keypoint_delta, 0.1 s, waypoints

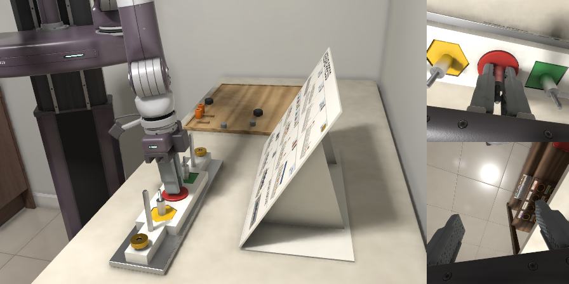R -490 154 744, 0 100 0, 98 0 22, 94. L -103 409 682, 10 99 -3, 26 0 97, 15. Base. Camera 465, -2 42 91, 100 6 0

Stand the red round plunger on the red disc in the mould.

R501500501499500499499500499 L500506500496500486504500514 B500500500
